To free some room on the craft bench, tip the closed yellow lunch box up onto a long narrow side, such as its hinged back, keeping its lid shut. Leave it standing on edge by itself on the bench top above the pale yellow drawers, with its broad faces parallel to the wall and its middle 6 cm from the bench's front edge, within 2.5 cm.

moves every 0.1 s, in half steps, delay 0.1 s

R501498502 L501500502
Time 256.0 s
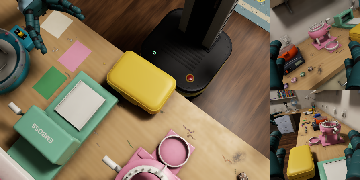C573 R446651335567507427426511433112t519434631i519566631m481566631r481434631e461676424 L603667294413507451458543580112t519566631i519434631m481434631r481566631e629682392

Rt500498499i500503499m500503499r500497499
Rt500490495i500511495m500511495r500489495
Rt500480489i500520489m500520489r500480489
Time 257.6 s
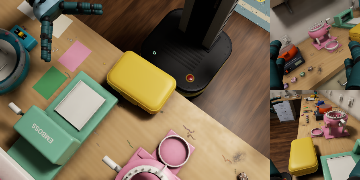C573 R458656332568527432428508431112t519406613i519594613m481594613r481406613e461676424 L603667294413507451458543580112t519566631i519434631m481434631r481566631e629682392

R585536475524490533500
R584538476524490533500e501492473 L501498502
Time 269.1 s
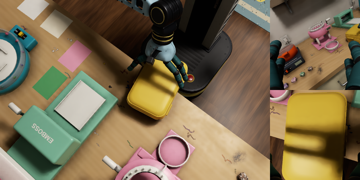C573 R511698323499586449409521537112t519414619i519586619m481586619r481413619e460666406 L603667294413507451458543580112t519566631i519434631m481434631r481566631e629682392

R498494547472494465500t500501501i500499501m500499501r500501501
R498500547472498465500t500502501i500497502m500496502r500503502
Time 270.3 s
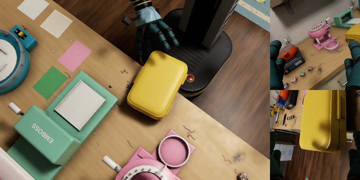C573 R511699345531544416445580522112t519429628i519572628m481572628r481427627e459674457 L603667294413507451458543580112t519566631i519434631m481434631r481566631e629682392

R500524542477524466500t500507502i500494502m500494502r500507503e607518595
R500530538480524467500t500506501i500493501m500490501r500512502e601512578
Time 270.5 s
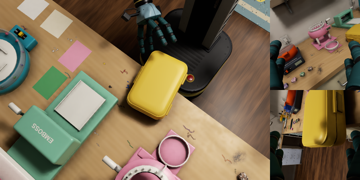C573 R512701349530536411455587520112t519433630i519569630m481568630r481431629e468677467 L603666294413507451458543580112t519566631i519434631m481434631r481566631e629682392

R500536533480526467500t500506500i500495501m500493501e595510561
R501542521482526467500t500505500i500494500m500494500e588514540
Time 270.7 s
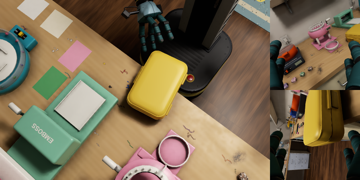C573 R512703352527527408465592517111t519437631i519564631m481562631r481438631e476678474 L603666294413507451458543580112t519566631i519434631m481434631r481566631e629682392

R504546509482526467500t500502501i500497501m500497501r500502501e579518518
R504544498482526467500t500505501i500490502m500491502r500508502e569524500
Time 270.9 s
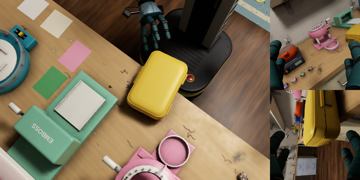C573 R512706353522520404476596514104t519440631i519561631m481559631r481442631e483679479 L603666294413507451458543580112t519566631i519434631m481434631r481566631e629682392

R505538491482526467500t500501500i500499500m500499500r500501500e558526488
R503530488486524471500t500504500i500494501m500494501r500506501e543524484
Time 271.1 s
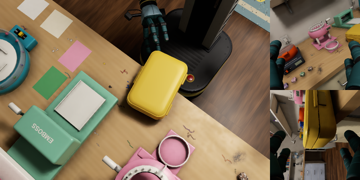C573 R512710353516512402487599510098t519442632i519557632m481555632r481445632e489680479 L603666294413507451458543580112t519566631i519434631m481434631r481566631e629682392

R501520488490518478500t500508501i500488502m500488501r500512501e531518485
R501512493496510486500t500499499i500501499m500503499r500497499e517510490
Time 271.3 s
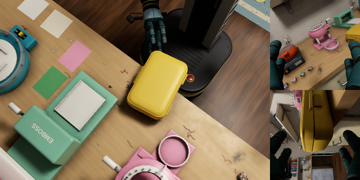C573 R512712352510507401496600507095t519444632i519556632m481554632r481447632e493683478 L603666294413507451458543580112t519566631i519434631m481434631r481566631e629682392

Rt500496499
hold
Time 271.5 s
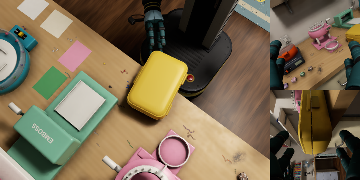C573 R512713351508505400500600505091t519445632i519553633m481552632r481449632e495684477 L603666294413507451458543580112t519566631i519434631m481434631r481566631e629682392

R500500500500500500500
hold
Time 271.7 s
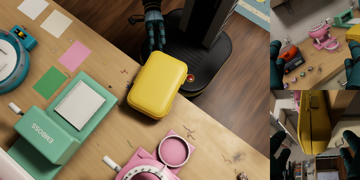C573 R512713351507505400500600505099t519442631i519557631m481558631r481443631e495684477 L603666294413507451458543580112t519566631i519434631m481434631r481566631e629682392

hold
R499500494r500499500
R498500481
R499500465
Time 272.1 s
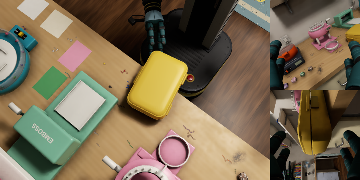C573 R512713351508505400500600505099t519442631i519557631m481558631r481443631e495684476 L603666294413507451458543580112t519566631i519434631m481434631r481566631e629682392

R498500450t500501500i500499500m500499500r500501500e500524458
R501500442t500503501i500495501m500496501r500504501e499526452
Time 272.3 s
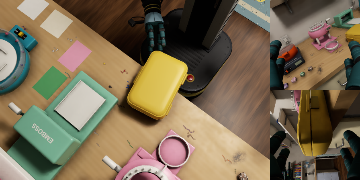C573 R512713348508505400500600505099t519442631i519557631m481558631r481442631e496685474 L603666294413507451458543580112t519566631i519434631m481434631r481566631e629682392

R501498442501498502500t500508501i500488502m500488502r500512502
R502500457t500504501i500494501m500494501r500506501
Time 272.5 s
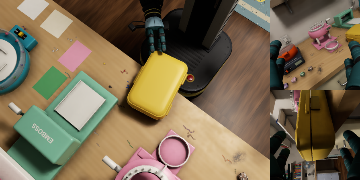C573 R512713343507505400500600505097t519443631i519556631m481557631r481443631e496688470 L603666294413507451458543580112t519566631i519434631m481434631r481566631e629682392

R501498473t500511501i500483501m500483501r500517501
R500500487500500500500t500502499i500500499m500500499r500500499
